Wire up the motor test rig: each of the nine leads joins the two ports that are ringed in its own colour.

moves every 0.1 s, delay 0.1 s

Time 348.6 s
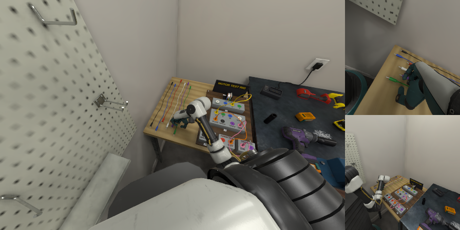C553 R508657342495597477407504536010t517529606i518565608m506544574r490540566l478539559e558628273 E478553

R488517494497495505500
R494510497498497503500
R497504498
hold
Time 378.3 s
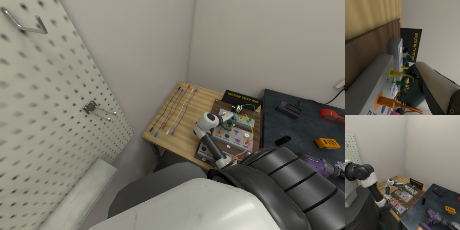C553 R590647339575559469544491589000t515535606i519555608m507545563r490543556l478542551e568627258 E478553

R499492500
hold
R499496500
hold
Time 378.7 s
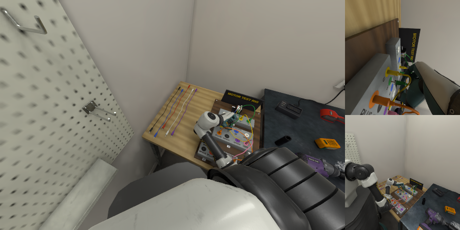C553 R590645339575558469544491589000t516535606i519555608m507545563r490543556l478542551e569627258 E478553

hold
hold
R501499499504500498500
R503499498508500496500
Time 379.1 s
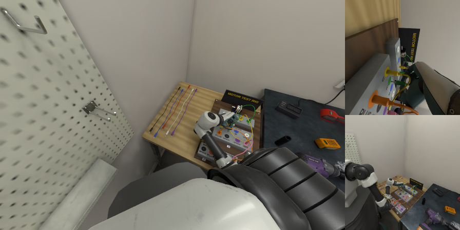C553 R590644339575558470544488589000t516535606i519555608m507545563r490543556l478542551e569627257 E478553

R505499496509500496500
R505499497509500496500
R503501498
R500504499
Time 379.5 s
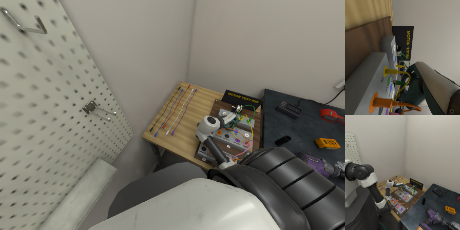C553 R593645338578557476544476587000t516535606i519555608m507545563r490543556l478542551e571626254 E478553

R499505500500500499500
R499504500
R498501501
R497499501
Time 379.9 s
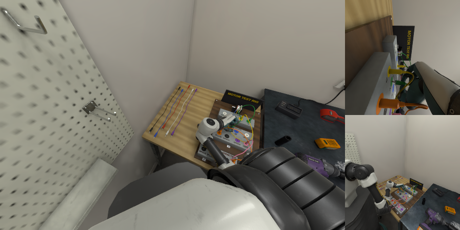C553 R593647338579557476543476587000t516535606i519555608m507545563r490543556l478542551e570626253 E478553

R495499502
R494499502
R494499502
R495499502t503511495i502489494
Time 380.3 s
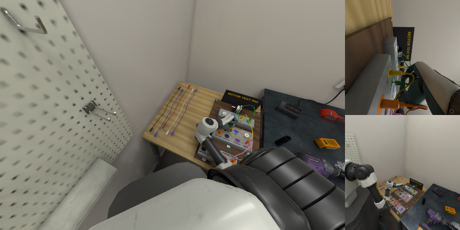C553 R591647338579557476543476587000t515535606i519555608m507545563r490543556l478542551e568627254 E478553

Rt504513493i502488492
Rt504515492i503486491
Rt504517491i503485490
R498499501t505518490i504483489
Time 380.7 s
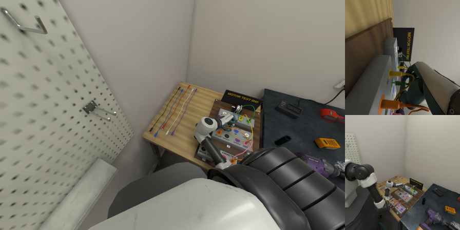C553 R591647339579557476543476587000t515535606i519555608m507545563r490543556l478542551e568627254 E478553

Rt505519489i504483488
hold
Rt506522486i505480486l500499500
Rt506524484i505478484
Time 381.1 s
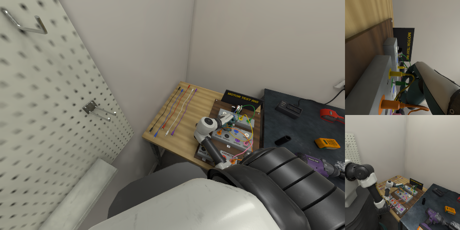C553 R590647339579557476543476587000t515536606i519555608m507545563r490543556l478542551e568627254 E478553

R498500501499502501500t506525483i505478483
R498501502498503501500
R498502502497504501500
R498504501497505501500
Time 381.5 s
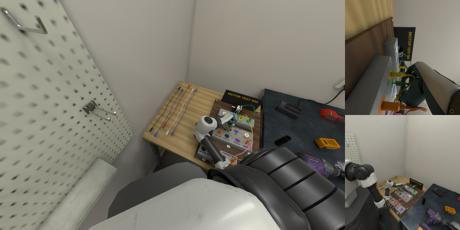C553 R590647339578557473546478586000t513536606i519554608m507545563r490543556l478542551e567627256 E478553

R498505500497506501500
R498505500498506500500
R498504500499505500500
hold
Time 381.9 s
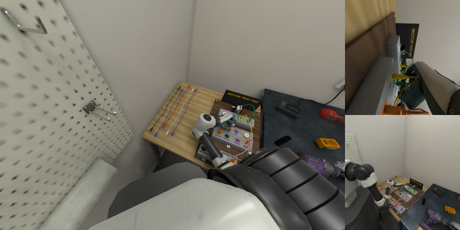C553 R590648339575557466552480583000t513537606i519555608m507545563r490543556l478542551e565628259 E478553

hold
R499503499499501500500
hold
hold
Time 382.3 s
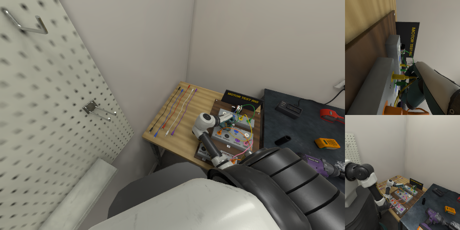C553 R590649339574557465554480582000t513537606i519555608m507545563r490543556l478542551e564628261 E478553

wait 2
R498504499500498500500t508525483i505477482
R497506499500495500500
R497507498499491500500
R497508498499488500500
